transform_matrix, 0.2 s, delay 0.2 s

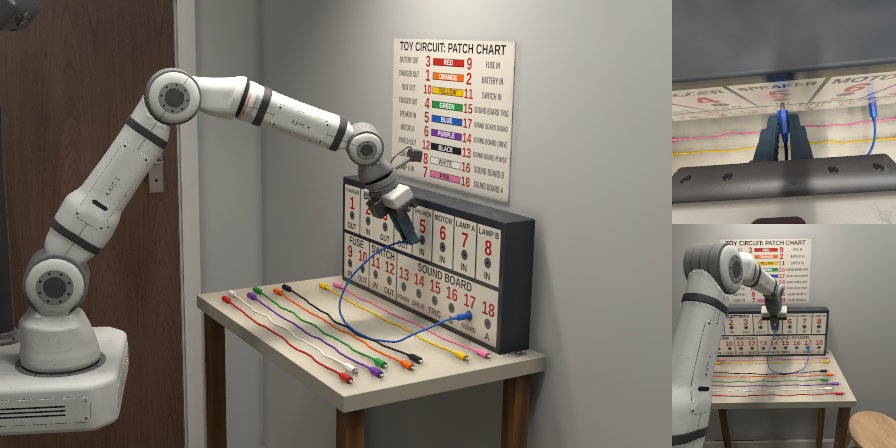R 743 82 175, 46 17 -87, 35 -94 0, 11. Base. Camera 327 -1771 592, 14 97 -20, 99 -14 1
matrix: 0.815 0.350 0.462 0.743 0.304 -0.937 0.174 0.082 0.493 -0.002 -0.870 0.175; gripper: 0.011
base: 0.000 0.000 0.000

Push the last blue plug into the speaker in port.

matrix: 0.814 0.351 0.462 0.756 0.304 -0.936 0.174 0.087 0.494 -0.001 -0.870 0.175; gripper: 0.000
